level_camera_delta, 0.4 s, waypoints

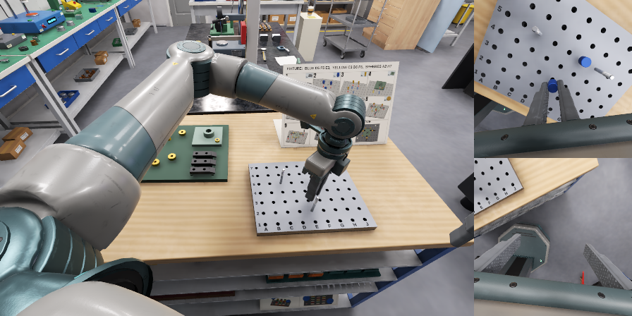R 427 350 125, 0 100 0, 86 0 -51, 128. L 216 509 366, 0 100 0, 74 0 67, 18. Base. Head 31 45. Camera 574, 0 71 71, 100 0 0

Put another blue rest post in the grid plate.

R500500500500500500500 L498504502500500500482 B500500500
